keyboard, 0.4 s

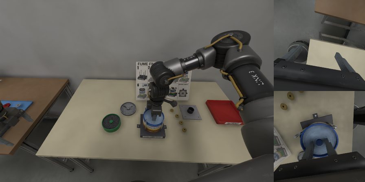R 96 536 352, 0 100 0, -4 0 -100, 36. L -563 507 244, 0 100 0, 5 0 100, 110. Base. Camera 1519, 0 69 72, 100 0 0

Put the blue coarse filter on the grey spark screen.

R> x24
